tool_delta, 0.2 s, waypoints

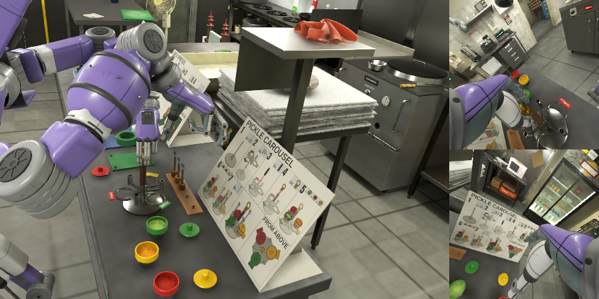R -29 385 716, 0 100 0, 99 1 16, 96, tips 15 -12 123, 23 106 124, 6 106 125, -10 40 66. L -172 583 937, 0 100 1, -21 -1 98, 26, tips 16 -26 125, 24 -67 126, 7 -67 125, -10 -40 61. Base. Camera 748, 5 49 87, 99 -11 0

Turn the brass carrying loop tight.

R500500499500500500500t500500500i499500500m499500500r500500500 L500500499501499460500t500500499i500500500m500500500r500500504 B500500500
